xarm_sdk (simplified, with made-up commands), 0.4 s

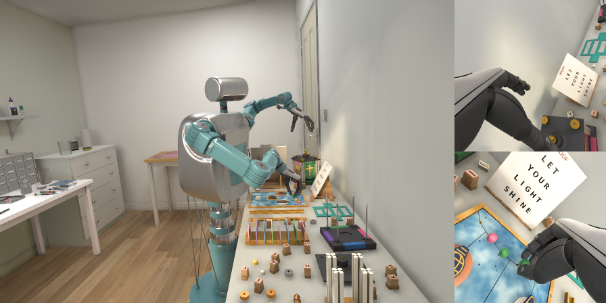R 374 120 39, -2 -2 -100, 94 35 -2, 9, tips 15 34 125, 22 59 126, 4 59 125. L 360 401 333, 0 0 -100, -99 17 0, 96, tips 15 12 123, 21 -106 124, 4 -106 125. Base. Camera 738 -1182 507, -48 86 -17, 88 48 -8
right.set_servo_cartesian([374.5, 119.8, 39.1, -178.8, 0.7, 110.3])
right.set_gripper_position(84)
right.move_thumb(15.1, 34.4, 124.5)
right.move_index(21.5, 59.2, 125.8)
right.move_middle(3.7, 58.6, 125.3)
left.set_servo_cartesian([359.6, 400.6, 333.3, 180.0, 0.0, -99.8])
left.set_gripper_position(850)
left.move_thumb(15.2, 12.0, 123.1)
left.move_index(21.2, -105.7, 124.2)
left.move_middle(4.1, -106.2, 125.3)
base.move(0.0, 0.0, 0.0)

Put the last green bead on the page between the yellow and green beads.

right.set_servo_cartesian([373.9, 123.5, 32.1, -179.0, 0.4, 110.5])
right.set_gripper_position(0)
right.move_thumb(15.8, 39.1, 123.3)
right.move_index(21.2, 55.4, 124.6)
right.move_middle(3.8, 57.1, 125.1)
left.set_servo_cartesian([359.6, 400.3, 333.6, 180.0, 0.0, -99.8])
